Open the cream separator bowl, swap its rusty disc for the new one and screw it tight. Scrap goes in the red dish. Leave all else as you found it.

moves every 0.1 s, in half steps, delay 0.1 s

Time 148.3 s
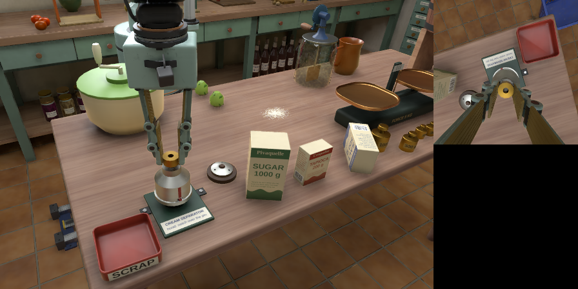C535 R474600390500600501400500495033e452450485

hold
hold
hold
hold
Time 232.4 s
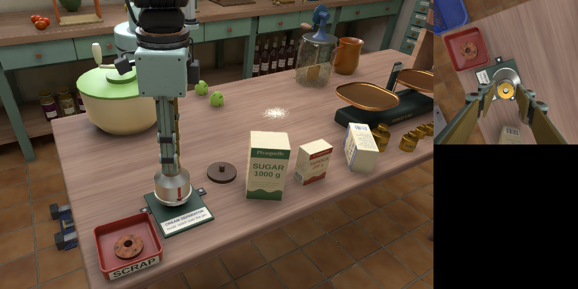C535 R474602389499600500489500599048e453451485

R500500500500418500500
R500500500500418500500
R500500500500418500500
R500500500500418500500
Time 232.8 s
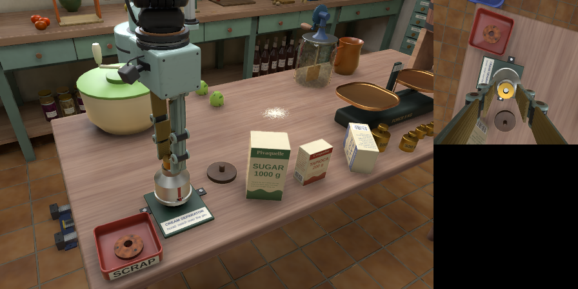C535 R474602389500600499435500576048e453451485

R500500500500416500500
R500500500500416500500
R500500500500426500500
R500500500500456500500
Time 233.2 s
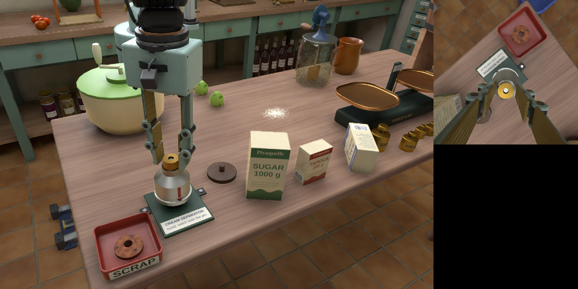C535 R474602389500600499405500531048e453450485

R500500500500484500500
hold
R500500500500502500460
R500500500500502500460
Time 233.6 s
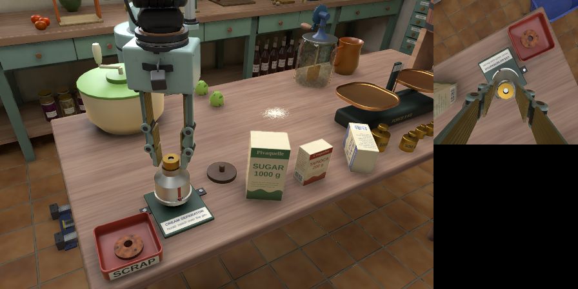C535 R474602389500600499401500512048e453450485

R500500500500500500460
hold
R500500500500500500462
hold
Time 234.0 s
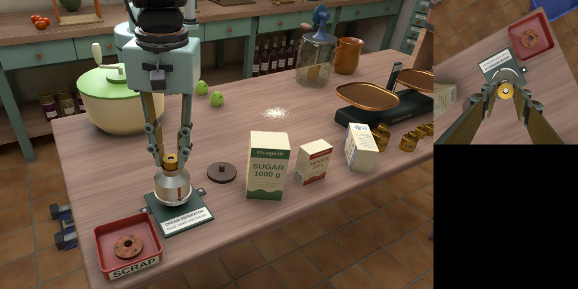C535 R474602389500600499401500512035e453450485

hold
hold
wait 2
R500500500500534500500
R500500500500568500500
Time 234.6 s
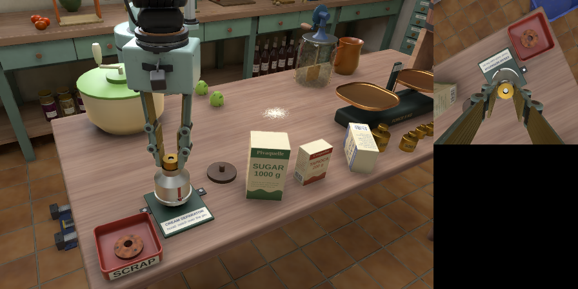C535 R474602389500600499401500514034e453451485

R500500500500582500500
R500500500500582500500
R500500500500582500500
R500500500500584500500
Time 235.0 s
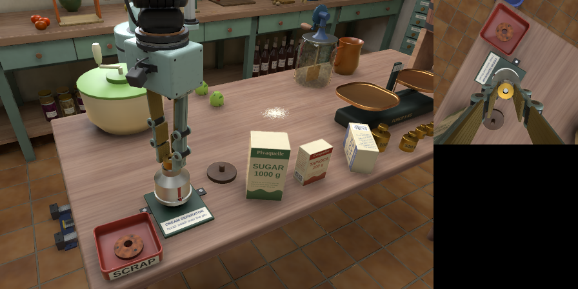C535 R474602389500600500426500567034e453451485

R500500500500584500500
R500500500500582500500
R500500500500582500500
R500500500500582500500
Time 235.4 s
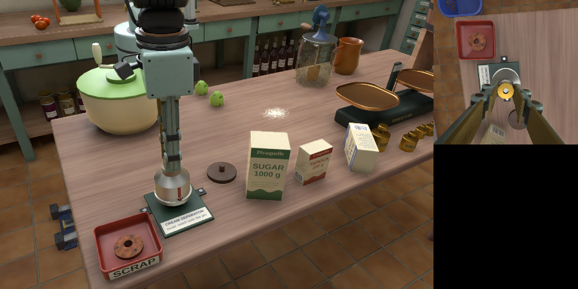C535 R474602389499600500478500598034e453451485

R500500500500584500500
R500500500500584500500
R500500500500582500500
R500500500500582500500
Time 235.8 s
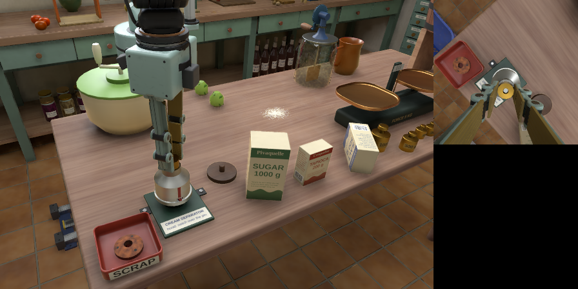C535 R474602390499600500538500592034e453451484

R500500500500582500500
R500500500500582500500
R500500500500582500500
R500500500500584500500
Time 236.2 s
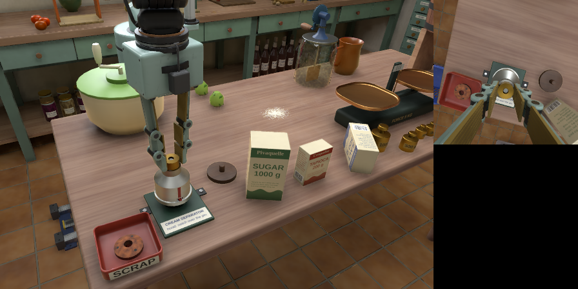C535 R474603390500600501584500555034e453451484

R500500500500584500500
R500500500500584500500
R500500500500582500500
R500500500500582500500
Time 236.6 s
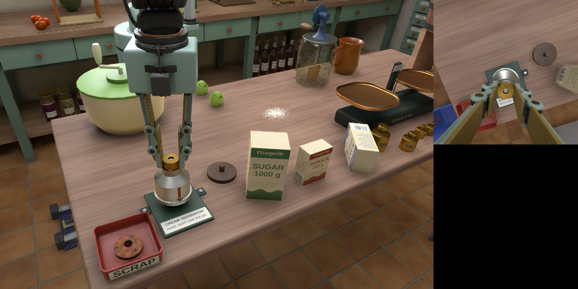C535 R474603390500600501600500496034e453451484

R500500500500584500500
R500500500500586500500
R500500500500586500500
R500500500500584500500
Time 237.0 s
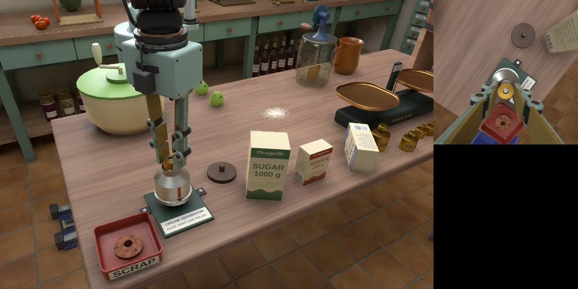C535 R474603390500600500579500439034e453451484

R500500500500582500500
R500500500500582500500
R500500500500584500500
R500500500500582500500
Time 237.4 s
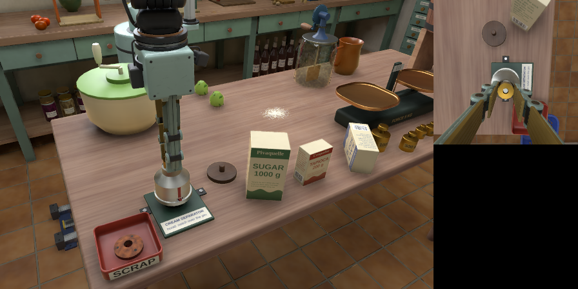C535 R474603390501600500529500404034e452451484

R500500500500582500500
R500500500500582500500
R500500500500584500500
R500500500500584500500
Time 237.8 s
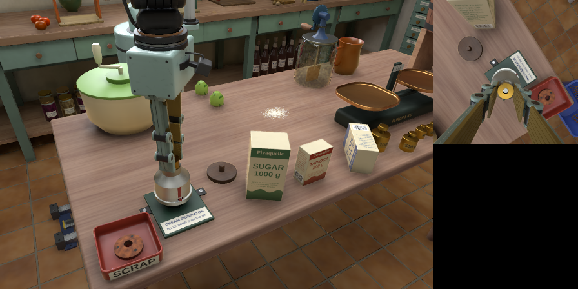C535 R474603389501600500470500405034e452451485

R500500500500582500500
R500500500500582500500
R500500500500584500500
R500500500500570500500
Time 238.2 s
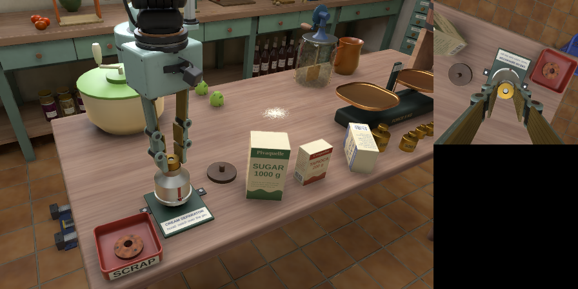C535 R474603389500600499420500439034e453451485

R500500500500538500500
hold
hold
R500500500500500500513
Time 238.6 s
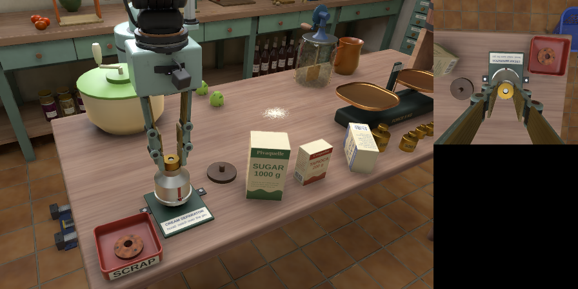C535 R474603389500600499408500461034e453451485

hold
hold
hold
R500500500500498500500
R500500500500472500500
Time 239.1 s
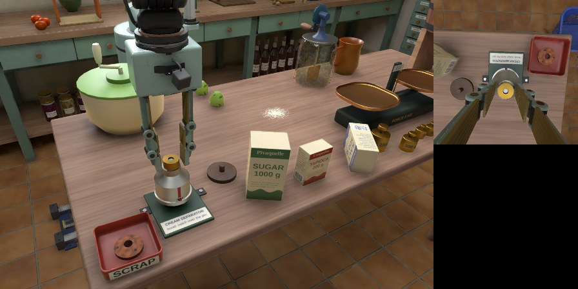C535 R474603389500600499408500461048e453451485

R500500500500440500500
R500500500500422500500
R500500500500418500500
R500500500500418500500
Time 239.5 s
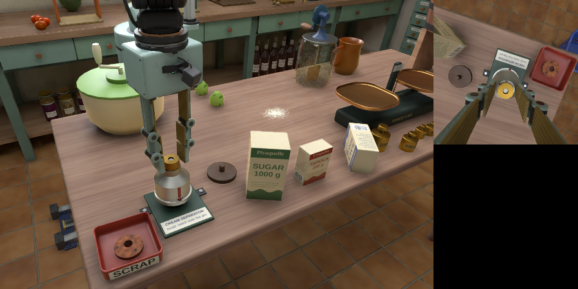C535 R474603389500600499428500431048e453451485

R500500500500418500500
R500500500500418500500
R500500500502418500500
R500500500502418500500
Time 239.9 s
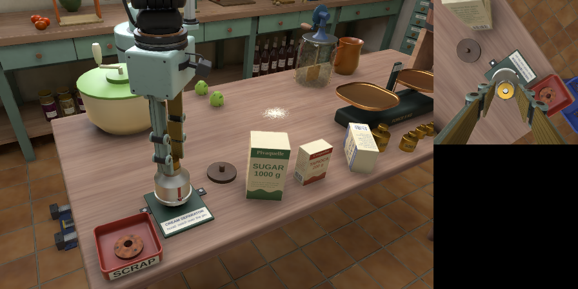C535 R474603389501600500480500402048e452451485

R500500500500416500500
R500500500500416500500
R500500500500418500500
R500500500500418500500
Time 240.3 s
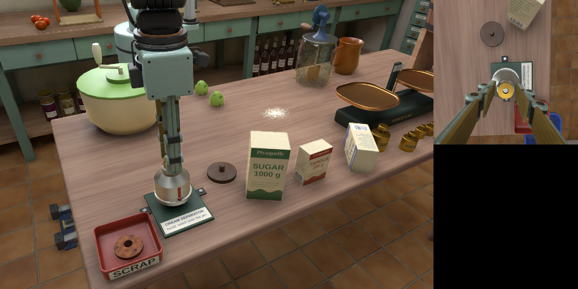C535 R474603390500600500540500408048e453451484

R500500500500424500500
R500500500500452500500
R500502500500482500500
hold
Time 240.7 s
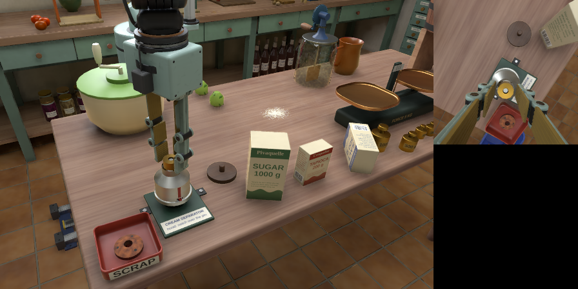C535 R474603389500600501579500439048e453451484

R500498500500502500460
R500500500500502500460
R500500500500500500460
R500500500500500500464
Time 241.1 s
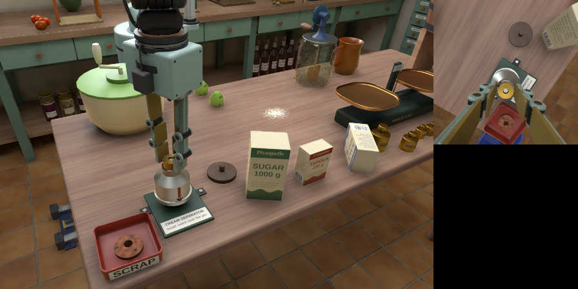C535 R474603390500600501580500440035e453451484

hold
hold
hold
hold
R500500500500534500500
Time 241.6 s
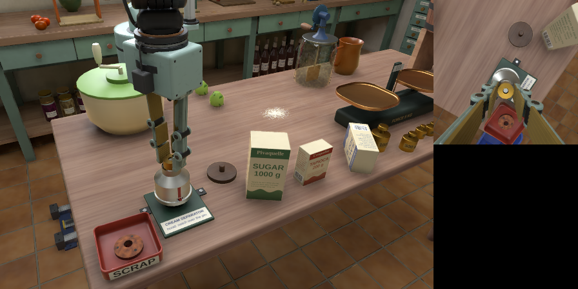C535 R474603390500600501580500440034e453451484

R500500500500570500500
R500500500500586500500
R500500500500584500500
R500500500500586500500
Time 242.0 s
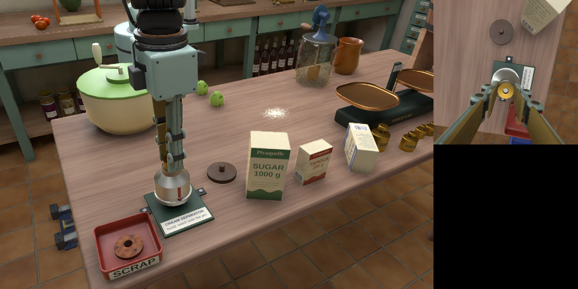C535 R474603390500600500544500410035e453451484

R500500500500588500500
R500500500500586500500
R500500500500588500500
R500500500500568500500
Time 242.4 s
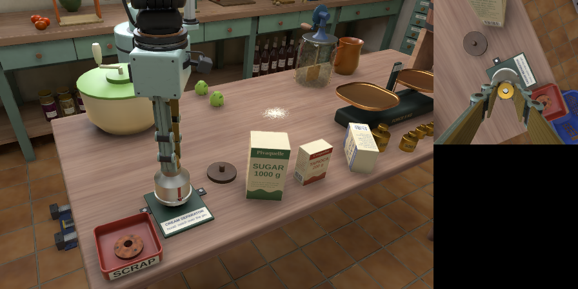C535 R474603390501600500484500401035e452451484

R500500500500532500500
hold
R500500500500506500500
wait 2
R500500500500526500500
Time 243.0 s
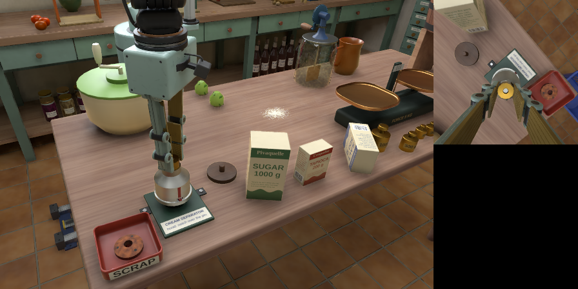C535 R474603389501600500464500407034e452451484

R500500500500558500500
R500500500500562500500
R500500500500536500500
hold
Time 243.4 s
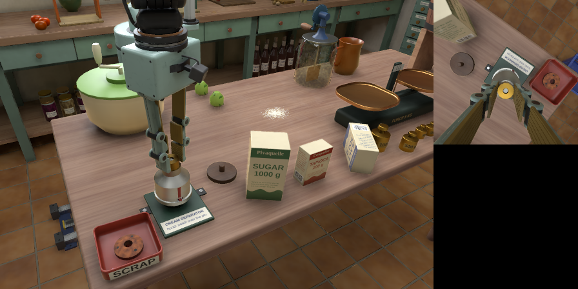C535 R474603390501600500439500420035e452451485

hold
R500500500500500500521
hold
hold
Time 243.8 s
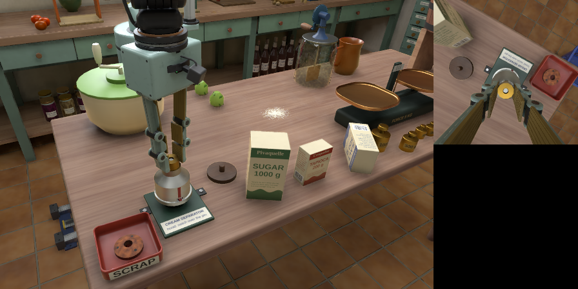C535 R474603390501600500436500423034e452451485

hold
hold
hold
R500498500
R500486500
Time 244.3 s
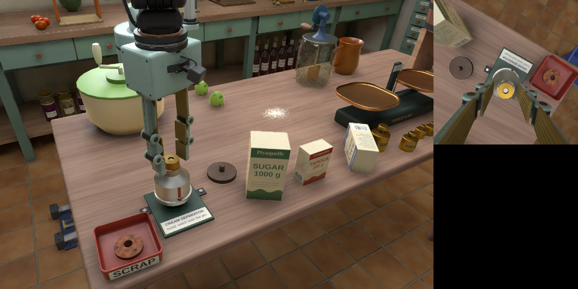C535 R474603390501600500436500423056e452451485

R500468500
R500446500
R500432500
R500428500
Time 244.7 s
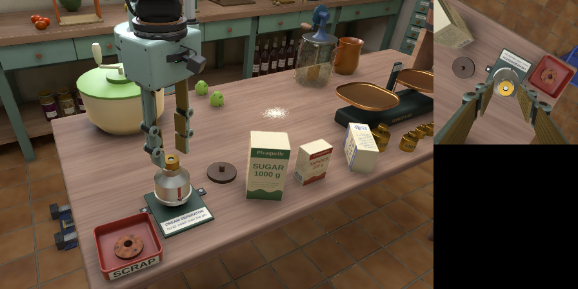C535 R474597390501600499436500423056e452448487

R500432500
R500448500
R500464500
R500482500
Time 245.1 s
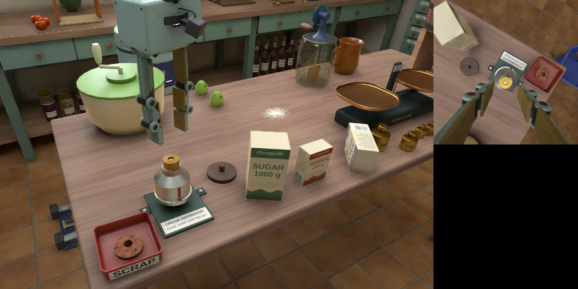C535 R474583390501600499436500423056e451442492

hold
hold
hold
hold
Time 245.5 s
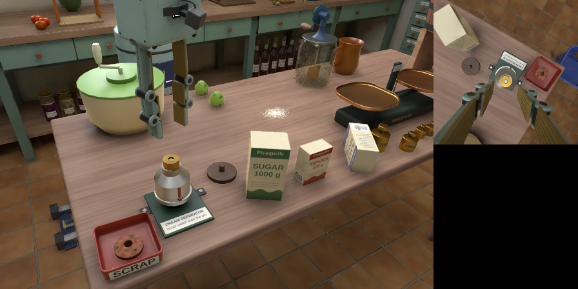C535 R474580390501600500436500423056e451441492

hold
hold
hold
hold
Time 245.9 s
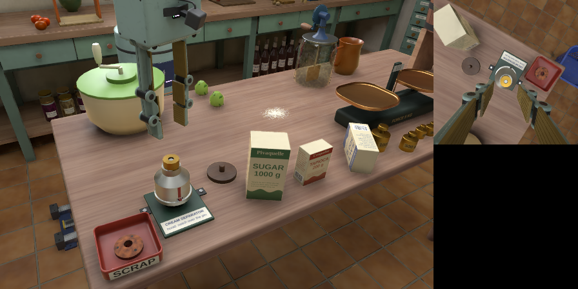C535 R474580390501600500436500423056e451442492

hold
hold
hold
hold
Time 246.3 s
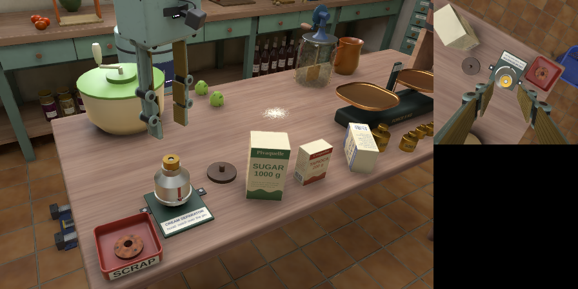C535 R474580390501600500436500423056e451442492

done
